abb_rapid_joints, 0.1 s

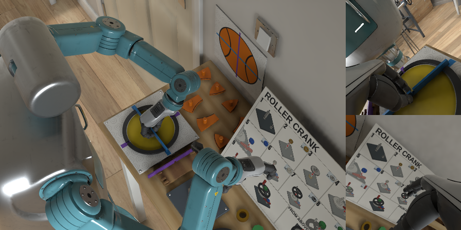R joints 41 28 -9 126 31 -115 26, 476 -263 234, 0 0 -100, 100 0 0, 96, tips 15 -12 123, 21 106 124, 4 106 125. L joints 61 20 -77 84 96 -100 -105, 338 87 26, -7 2 -100, 98 18 -6, 2, tips 15 -37 124, 20 -55 125, 4 -54 125. Torso joints 330. Camera 130 -782 1576, 16 49 -86, 93 -37 -4
T_ROB_R: MoveAbsJ [41.2,28.1,-9.2,125.9,30.5,-115.4,25.6], vmax, fine, tool0;
T_ROB_R: g_MoveTo 96.0;
T_ROB_R: Set_thumb [15.0,-12.0,123.1];
T_ROB_R: Set_index [21.2,105.6,124.3];
T_ROB_R: Set_middle [4.0,106.3,125.3];
T_ROB_L: MoveAbsJ [60.8,20.4,-76.5,84.5,95.6,-100.4,-105.4], vmax, fine, tool0;
T_ROB_L: g_MoveTo 2.3;
T_ROB_L: Set_thumb [14.9,-37.2,124.0];
T_ROB_L: Set_index [20.4,-54.5,125.4];
T_ROB_L: Set_middle [4.2,-54.4,125.1];
Set_torso [330.2];

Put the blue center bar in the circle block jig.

T_ROB_L: MoveAbsJ [61.0,20.5,-76.4,84.8,95.7,-100.6,-105.1], vmax, fine, tool0;
T_ROB_L: g_MoveTo 4.9;
T_ROB_L: Set_thumb [14.9,-35.7,123.9];
T_ROB_L: Set_index [20.4,-55.5,125.1];
T_ROB_L: Set_middle [4.2,-56.9,125.1];
